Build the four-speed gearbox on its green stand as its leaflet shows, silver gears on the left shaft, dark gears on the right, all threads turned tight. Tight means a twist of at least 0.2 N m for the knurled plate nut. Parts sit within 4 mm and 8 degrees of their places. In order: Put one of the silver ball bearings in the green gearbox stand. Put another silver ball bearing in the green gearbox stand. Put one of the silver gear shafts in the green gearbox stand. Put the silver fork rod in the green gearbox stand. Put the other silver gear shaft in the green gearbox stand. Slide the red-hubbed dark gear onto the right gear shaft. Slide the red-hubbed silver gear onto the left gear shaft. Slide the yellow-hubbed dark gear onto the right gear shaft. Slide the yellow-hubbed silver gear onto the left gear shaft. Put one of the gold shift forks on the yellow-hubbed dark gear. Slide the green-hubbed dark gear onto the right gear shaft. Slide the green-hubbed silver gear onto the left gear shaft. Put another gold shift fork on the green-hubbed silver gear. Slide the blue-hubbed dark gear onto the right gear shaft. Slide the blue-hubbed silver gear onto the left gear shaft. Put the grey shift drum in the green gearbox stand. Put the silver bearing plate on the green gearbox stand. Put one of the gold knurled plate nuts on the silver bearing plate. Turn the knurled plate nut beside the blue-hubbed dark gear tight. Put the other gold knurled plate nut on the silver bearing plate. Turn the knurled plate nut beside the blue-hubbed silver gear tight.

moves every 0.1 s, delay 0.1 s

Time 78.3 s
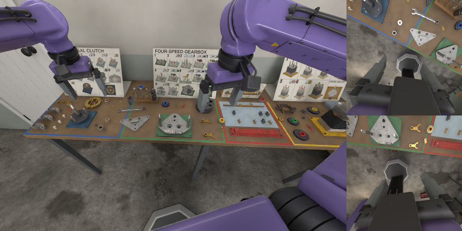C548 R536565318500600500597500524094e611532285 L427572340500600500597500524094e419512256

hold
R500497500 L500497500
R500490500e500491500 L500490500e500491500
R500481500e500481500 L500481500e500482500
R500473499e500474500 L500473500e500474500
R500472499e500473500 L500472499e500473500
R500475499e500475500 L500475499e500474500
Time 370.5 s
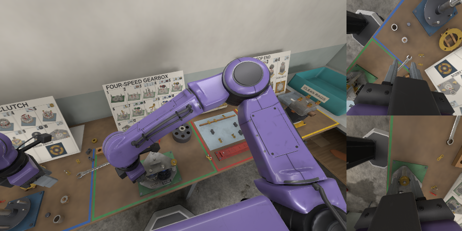C548 R469626286500600499428500570033e544541312 L396616280500600500418500557034e372568200

R500500500500429500500e504534512
R500501500500429500500
R501500500500428501500e503532508
R501500500500429501500e504532507
R501500500500429501500
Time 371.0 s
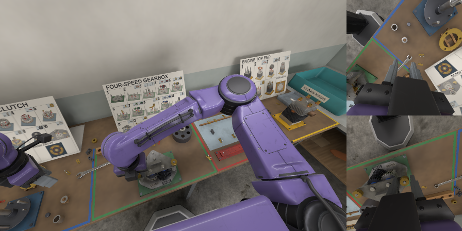C548 R470626286500600499409500458033e546558318 L396616280500600500418500557034e372568200

R500500500500437500500e502528504
R500500500500477500500
R500500500500523500467e500491499
R500500500500558500500
R500500499500569500500e498471495
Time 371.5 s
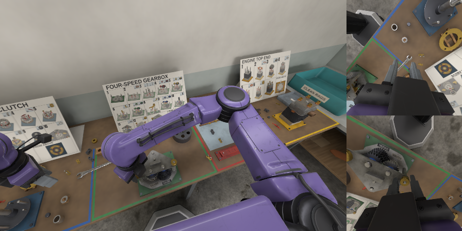C548 R470626286500600499432499426025e546560319 L396616280500600500418500557034e372568200

R500500500500572499500
R500500501500572499500e494469491
R501500501500573499500
R501500501501573499500e494469488
R501500501501572499500
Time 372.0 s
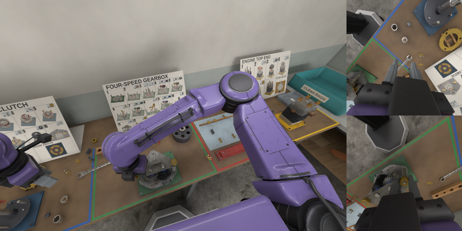C548 R469626286499600499401500514024e545549316 L396616280500600500418500557034e372568200

R501500501500572499500e493469485
R501500501500572499500
R501500500500573499500e491468480
R500500500500572500500
R500500500500568500500e491472478
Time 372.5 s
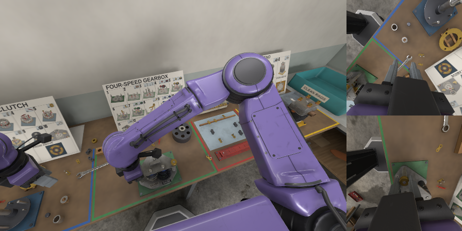C548 R469626286500600500477501597025e541532307 L396616280500600500418500557034e372568200

R500499500500548500500
R500499501500526500500
hold
hold
hold
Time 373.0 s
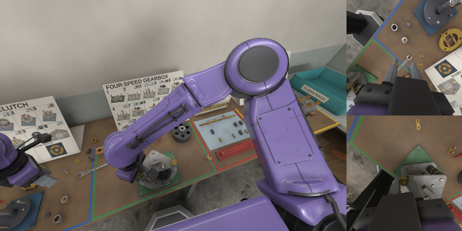C548 R469626286500600499531501595025e539527303 L396616280500600500418500557034e372568200

R500499501500524500500
R500499501500549500500e491481479
R501499501501569499500
R501499501501574499500e486475466
R501499500501575499500
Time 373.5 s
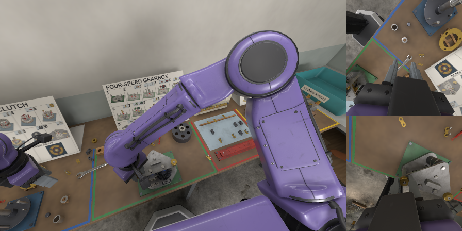C548 R469626286500600499569501572025e536522297 L396616280500600500418500557034e372568200

R501500501501571500500
R501500501500550500500
R501500501500526500500
hold
hold
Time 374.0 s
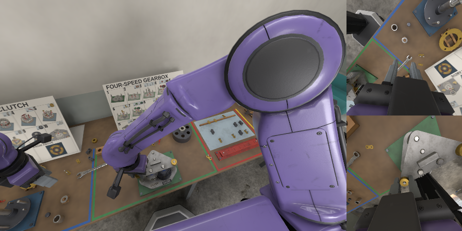C548 R469626287500600499600500493025e531514284 L396616280500600500418500557034e372568200

hold
R501500500500500500510
hold
hold
hold
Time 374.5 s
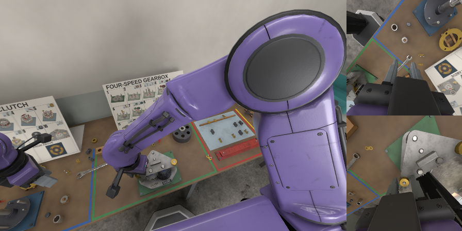C548 R470626286500600499600500492035e531514284 L396616280500600500418500557034e372568200

R500498500e501500502
R500489500e506497501
R503479501e514492500
R515470505e528487498
R530467511e541484499
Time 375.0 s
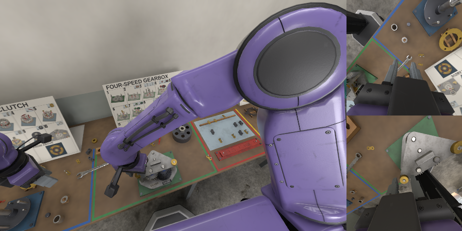C548 R471621287500600499600500492035e536512283 L396616280500600500418500557034e372568200

R544470516e551484500
R553476519e556486501
R556481520e557490500
R552484519e554494498
R542488515e544498496
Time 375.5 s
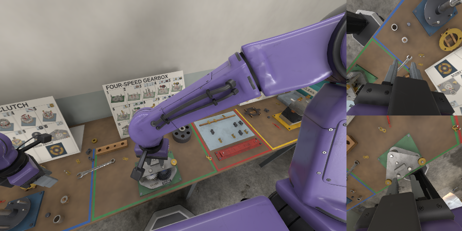C548 R490611294499600499600501491035e555507283 L396616280500600500418500557034e372568200

R531491511e531500496
R518495506e517500497
Re506500499
hold
hold
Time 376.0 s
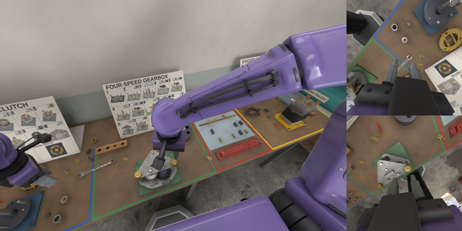C548 R500607297499600499600501492035e568506282 L396616280500600500418500557034e372568200

hold
hold
hold
hold
hold
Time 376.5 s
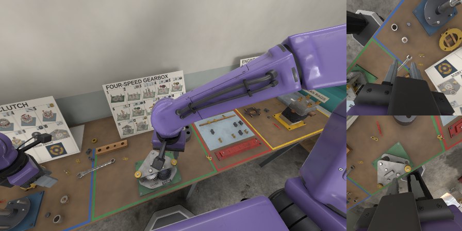C548 R500607297500600499600500492035e568506282 L396616280500600500418500557034e372568200

hold
hold
hold
hold
hold
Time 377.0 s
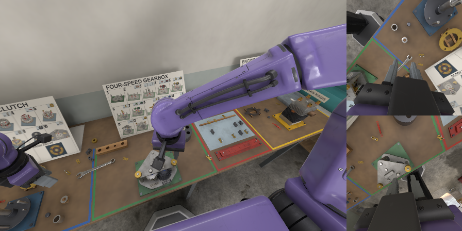C548 R500607297500600499600500492035e568506282 L396616280500600500418500557034e372568200

done
